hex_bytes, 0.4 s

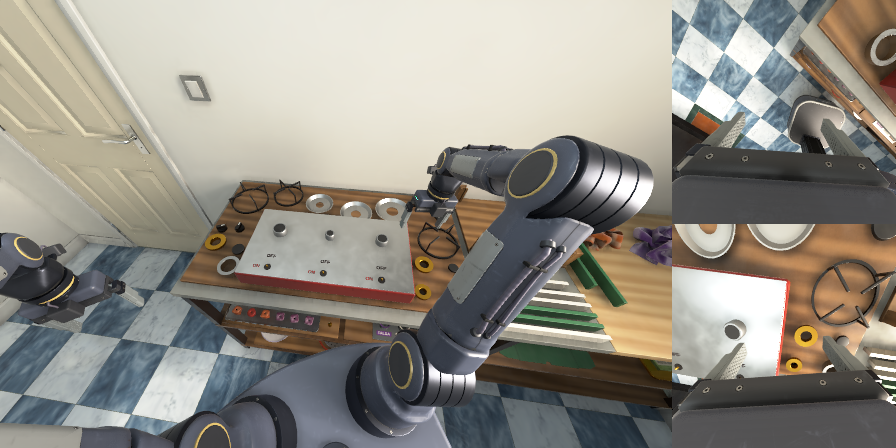R 271 538 470, -11 99 -2, 99 11 8, 110. L -518 517 182, 0 100 0, 88 0 47, 110. Base. Head -18 49. Camera 1544, 0 75 66, 100 0 0

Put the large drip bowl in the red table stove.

AF29B49DDAC48789C0709800800800800800800000800800800800800
